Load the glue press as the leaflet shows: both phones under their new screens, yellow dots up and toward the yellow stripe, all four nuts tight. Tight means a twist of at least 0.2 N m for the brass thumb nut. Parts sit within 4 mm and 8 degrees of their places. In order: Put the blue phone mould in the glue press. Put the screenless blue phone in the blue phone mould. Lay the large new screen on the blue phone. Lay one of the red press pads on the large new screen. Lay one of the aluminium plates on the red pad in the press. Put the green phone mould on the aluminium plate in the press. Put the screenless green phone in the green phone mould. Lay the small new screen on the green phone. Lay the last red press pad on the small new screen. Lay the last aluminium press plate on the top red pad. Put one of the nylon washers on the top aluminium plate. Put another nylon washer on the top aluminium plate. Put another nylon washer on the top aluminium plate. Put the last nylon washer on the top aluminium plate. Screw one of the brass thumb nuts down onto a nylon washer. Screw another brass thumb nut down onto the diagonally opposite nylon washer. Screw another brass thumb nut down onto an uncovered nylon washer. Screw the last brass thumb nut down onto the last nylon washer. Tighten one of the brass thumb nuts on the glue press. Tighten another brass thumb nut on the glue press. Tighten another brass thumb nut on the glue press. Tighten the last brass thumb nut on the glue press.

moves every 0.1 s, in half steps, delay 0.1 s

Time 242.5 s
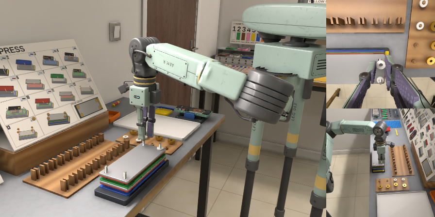C518 R488588465500600501546499589017e551540402

hold
R500502500
R500506500
R500508500
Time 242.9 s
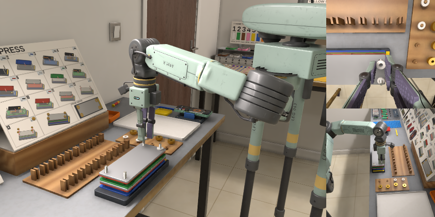C518 R488589465500600500546500589017e551540402

R500510500
R500512500
R500514500
R500512500
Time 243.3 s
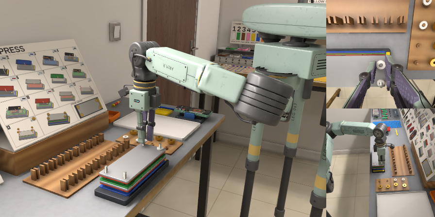C518 R488590465500600500546500589017e551541402

R500510500
R500510500
R500510500
hold
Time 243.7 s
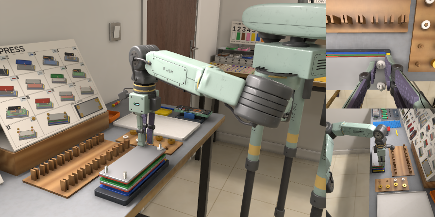C518 R488593465500600500546500589017e551542402

hold
hold
R500500500500500500514
R500500500500500500511
hold
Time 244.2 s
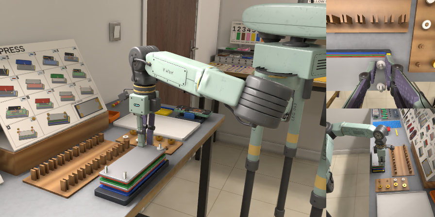C518 R488593465500600500546500589019e551543402

hold
R500494500500478500500
R500478500500432500500e506472506
R501468504500412500500
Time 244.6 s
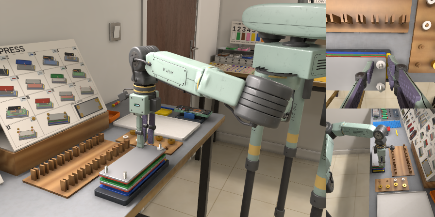C518 R488593465500600500545500589029e552542402

R501470517500432500500
R499478540500448500500
R499486571500444500500e454486529
R494498593500434500500e434496539
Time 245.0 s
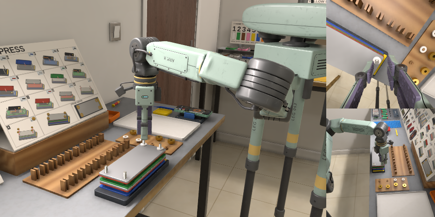C518 R488587469500600500490500600029e551534405

R484516602500432500500e418508548
R476530602500432500500e418504555
R476542591500436500500e421518552
R480542565500452500500e439532536
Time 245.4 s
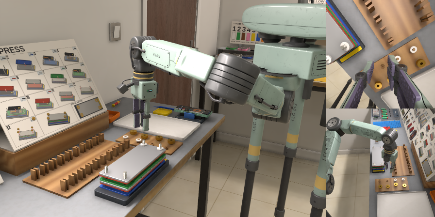C518 R485590490500600500445500584029e535534415

R489538539502472501500e464532519
R494528517
R499512504501496503500
hold
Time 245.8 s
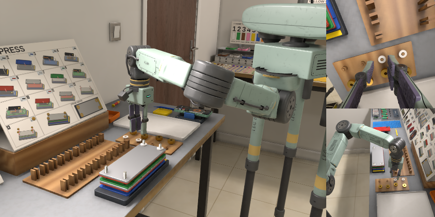C518 R482597499501600499427501568029e526539421

R500500500
hold
R500504500
R498512499
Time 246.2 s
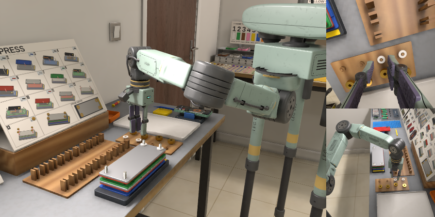C518 R482598499500600500427500568029e526539420

R498522499
R497530501
R497530501
R500520500
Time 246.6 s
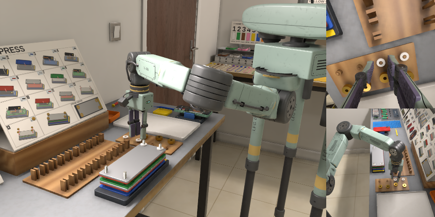C518 R482603499500600500427500568029e526541420

R500510500
hold
hold
R500500500500500500484
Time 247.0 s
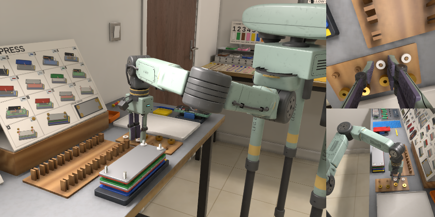C518 R482605500500600500427500568029e525542420

hold
hold
hold
hold
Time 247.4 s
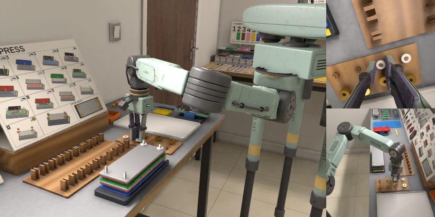C518 R482605500500600500427500568018e525542420

hold
R500500500500500500493
R500500500500500500504
hold
hold
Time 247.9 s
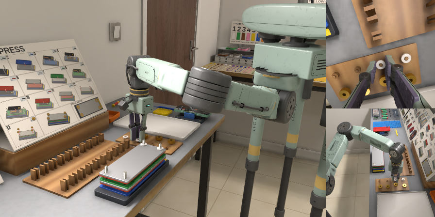C518 R482605500500600500427500568018e525542420

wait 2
R502484494
R505464485
R515440461
R524430436
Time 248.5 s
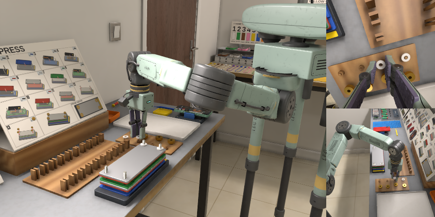C518 R482602498499600500427500568018e527540419

R529434415e570488448
R530448400
R518466390
R502480380
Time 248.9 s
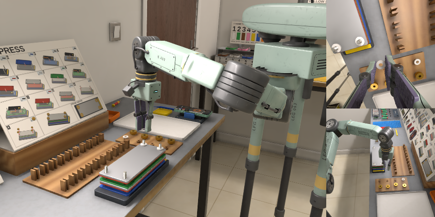C518 R488587479499600500427499568018e541537409

R489494378
R479500375
R477502374
R476500376
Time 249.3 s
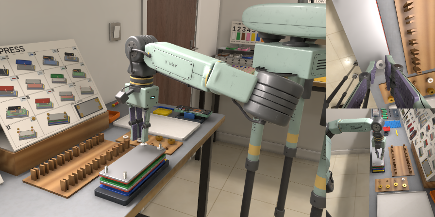C518 R486586456500600501427499568018e556541400

R478500378e537498489
R478502378e534486494
R480504390
R482508409
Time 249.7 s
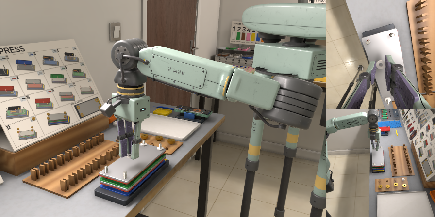C518 R481586427500600501427500568018e564541397

R488512443
R494514475
R497510495
hold
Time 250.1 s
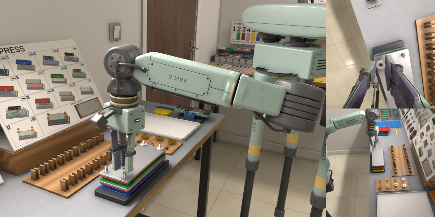C518 R479588417500600500427500568018e566543397

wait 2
R500502500
R500504500
R500508500
R499510502
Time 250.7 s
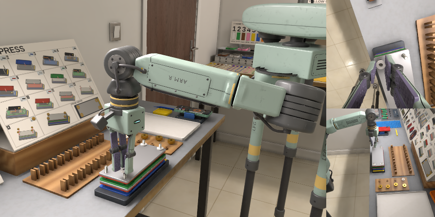C518 R479589417500600500427500568018e566543396

R500512500
R500500500
hold
hold
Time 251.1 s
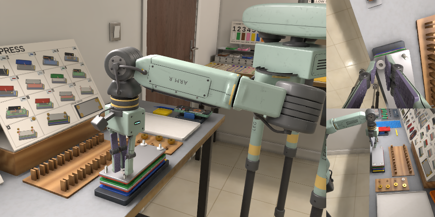C518 R479589417500600500427500568018e566543396

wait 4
R500502500
R500504500
R500506500
hold
hold
R500504500
hold
R502504501
hold
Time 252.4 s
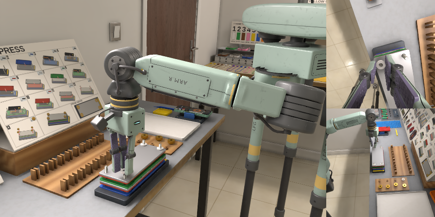C518 R479589417500600500427500568018e566543396

R499504497
R499502497
R500502500
R500504500500500500500
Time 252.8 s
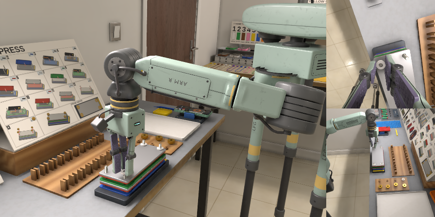C518 R479590417500600500427500568018e566544396

R500504500
R500504500
R500504500
R500504500
